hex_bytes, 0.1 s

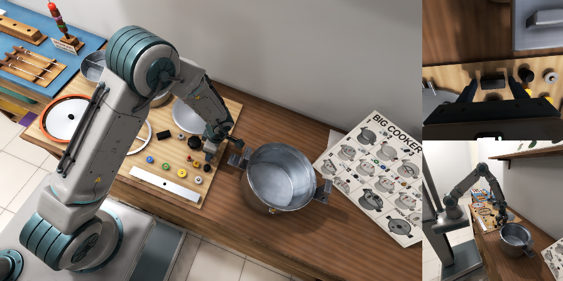R 94 818 380, 0 100 0, -37 0 -93, 70. Base. Camera 1626, 10 88 46, 99 -11 0

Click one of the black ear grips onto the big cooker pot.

7FF7FF7F88008008009B2800800800
